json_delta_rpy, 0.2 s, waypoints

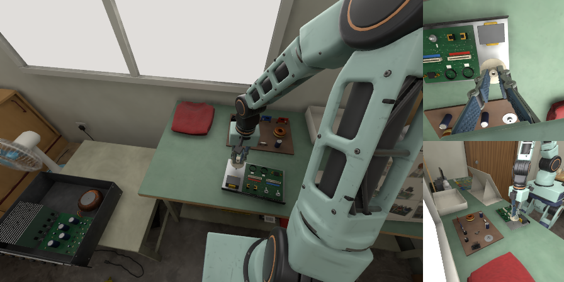R 402 80 87, 0 1 -100, -3 100 1, 18. Base. Camera -5 143 696, 62 7 -78, 11 -99 0

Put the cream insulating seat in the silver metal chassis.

{"arm": {"position": {"x": 0.0, "y": 0.0, "z": -5.0}, "rotation": {"roll": 0.0, "pitch": -0.1, "yaw": 0.0}, "grip": 0.06}, "base": {"forward": 0.0, "left": -0.2, "turn_left": 0.0}}
